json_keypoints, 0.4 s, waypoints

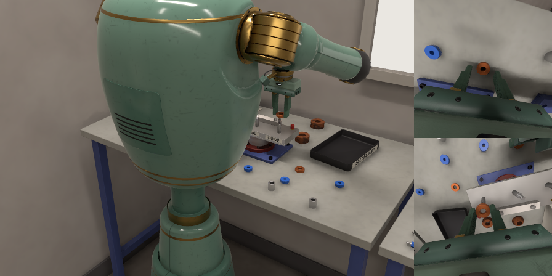R 426 -55 168, 0 0 -100, 0 100 0, 30. L 300 89 32, 0 0 -100, 0 100 0, 48. Base. Camera -816 -721 798, 70 55 -46, 61 -79 -3
{"right": {"points": [426.2, -54.1, 288.2, 425.9, -79.7, 168.3, 426.0, -29.5, 168.1]}, "left": {"points": [300.2, 89.0, 152.2, 300.5, 122.6, 32.1, 300.4, 54.6, 32.3]}, "base": [0.0, 0.0, 0.000]}

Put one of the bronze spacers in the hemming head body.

{"right": {"points": [424.1, -53.4, 283.2, 423.9, -63.9, 163.2, 423.9, -43.9, 163.2]}, "left": {"points": [300.5, 88.1, 152.8, 300.8, 121.7, 32.7, 300.7, 53.8, 32.9]}}
